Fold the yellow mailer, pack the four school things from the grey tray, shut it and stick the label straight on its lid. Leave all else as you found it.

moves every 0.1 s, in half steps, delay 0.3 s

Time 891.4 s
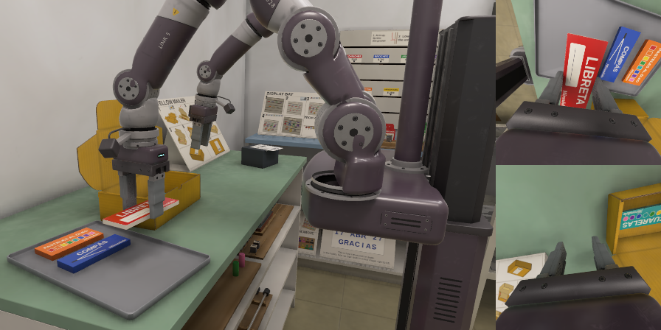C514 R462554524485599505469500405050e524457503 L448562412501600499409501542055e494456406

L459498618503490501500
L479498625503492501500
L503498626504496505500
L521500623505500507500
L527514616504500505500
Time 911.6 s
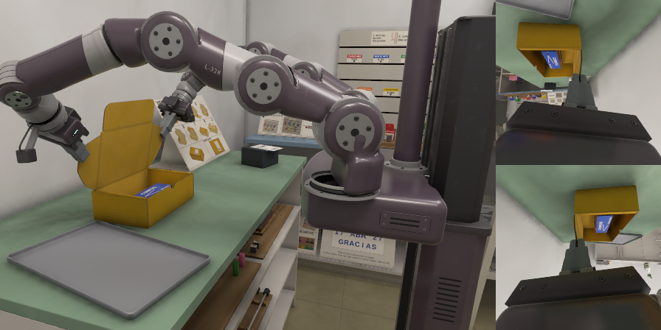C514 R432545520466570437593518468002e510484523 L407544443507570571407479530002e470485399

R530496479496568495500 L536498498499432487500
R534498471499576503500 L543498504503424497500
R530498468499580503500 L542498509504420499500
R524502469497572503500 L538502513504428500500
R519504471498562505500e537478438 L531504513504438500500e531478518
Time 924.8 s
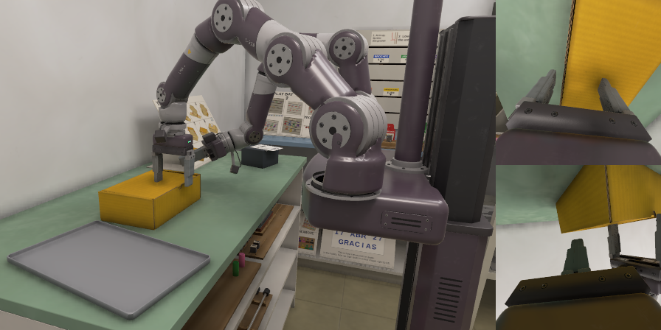C514 R451562506408535480521500402003e529478506 L451567475499600500404499529077e494470438

R583496587466536522503 L427474420515406509483
R584500596460526523500e519508568 L426472418513404510500e493490473
R584498596458522523500 L433472424511410511500e491490463
R586498595457522526500 L459480452507444508500e495494476
R590500591457522526503 L486492482503480503500e499498492
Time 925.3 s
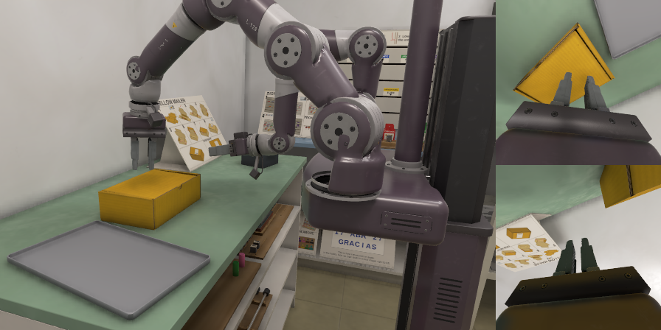C514 R476557527409521535460476412015e538477504 L432553455488599508414493449024e492461422

R594500585458520523500 Le500502500
R599500581458520523500
R601500574458520523500
R600498567458520523503
R600500567458520523500
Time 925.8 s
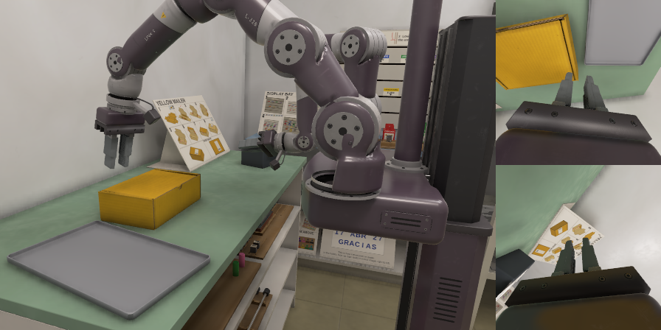C514 R500558551412518544456434439018e555478524 L425550447481598507437494422024e492461418

R597500571458522523500
R594500574458522523500
R593500575460520523500
R584502570463518519500
R571500560468516517503
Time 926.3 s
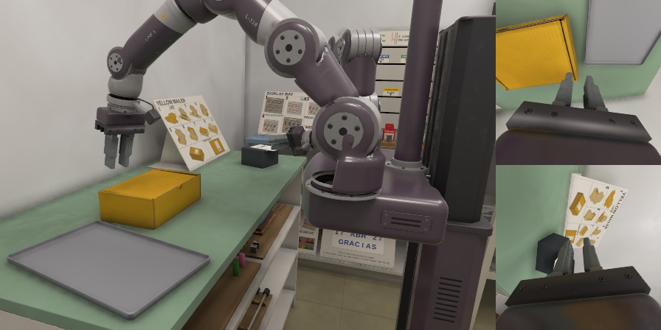C514 R526558570417519552466408480021e577478534 L425550447481598507437494422024e492461418

R551498542477512513500
R532498526486508508500
R515498511
R505498502498502501500
hold
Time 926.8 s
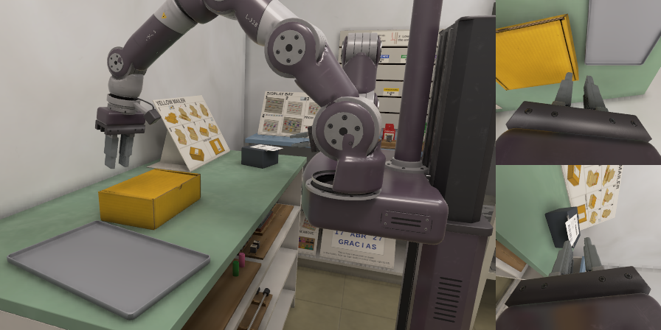C514 R544558585421522557480403510024e586478537 L425550447481598507437493422024e492461419

hold
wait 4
R503496497 L502498495
hold
hold
hold
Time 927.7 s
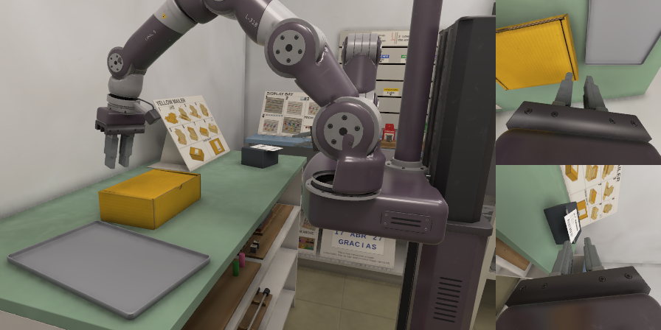C514 R546559587421523557481403513024e587478537 L425550447481598507437493423024e492461418

R488516507505500507500
R476532514512500514500
R468540517514500518500
R466538518513500516497
R463528521510500513500
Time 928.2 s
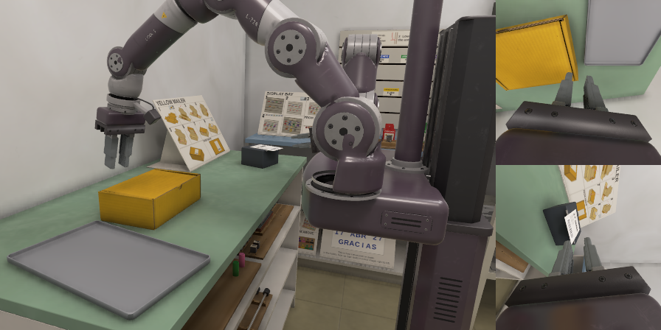C514 R543562589420516558486401509024e586485542 L425550446481598507437493422024e492461418

R458518525509500511500 L500500496
R455508529506502509500
R458502530504502505500
R474498517
R493498503
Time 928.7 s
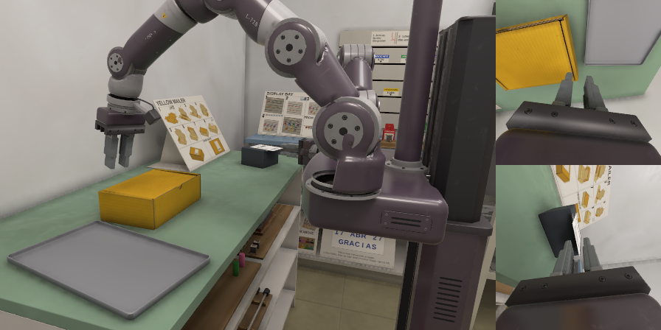C514 R532569596419502558498400501021e578500550 L425550446481598507437493422024e492461418

hold
R501498497500500500479
R501498497
hold
hold
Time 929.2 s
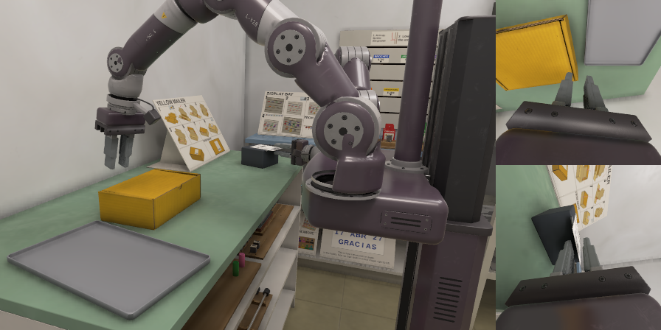C514 R529569599419501559499400500021e575501551 L425550446481598507437493422024e492461418

hold
hold
R507486495
R515468490
R522438474
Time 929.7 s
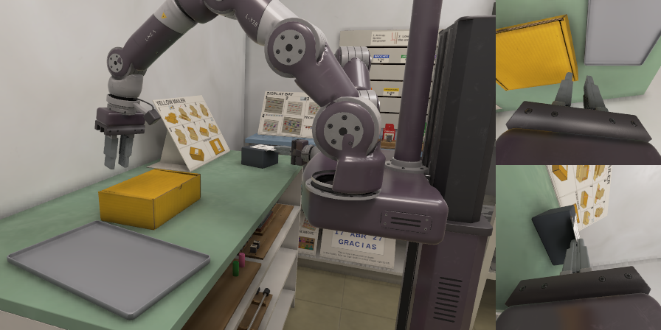C514 R529569599419501559499400500000e575501551 L425550446481598507437493422024e492461418

R516418455500498500500
R482438429500496500500
R448470409500494500500
R431492403500492500500
R426496402501490502500
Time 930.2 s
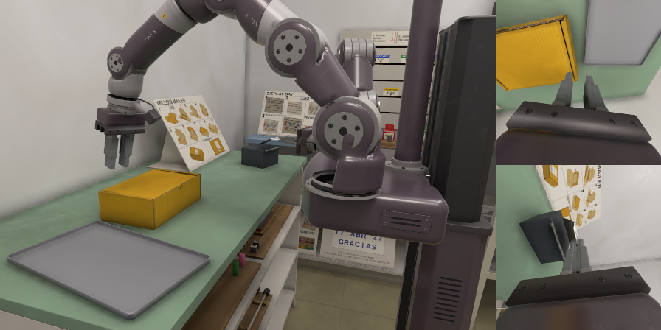C514 R532556592419501559499400500000e578490545 L425550446481598507437493422024e492461418

R424498408501490502500
R420498409500492500500
R416498413500492500500
R413498417500490500500
R411498413500490500500
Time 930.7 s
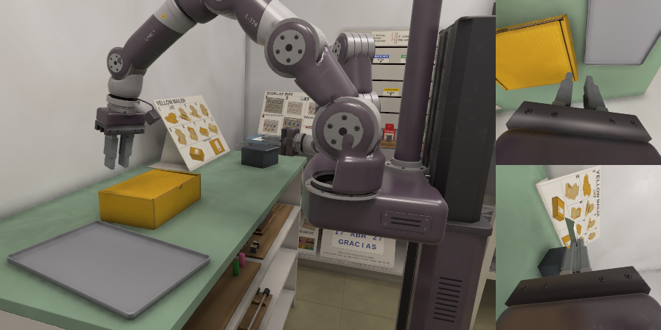C514 R510554564415502553498400501000e559484536 L425550446481598507437493422024e492461418

R411498407500492500500
R417498400500492500500
R426498392500492500500
R435498386500492500500
R443498385500492500500
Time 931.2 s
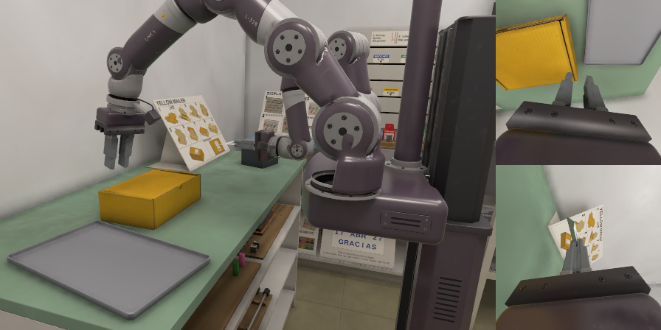C514 R488554543412503547498400501000e536484523 L425550446481598507437493422024e492461418

R448498387500492500500
R450498391499492498500
R448498392497492499500
R445498395498492501500
R440498399500492500500
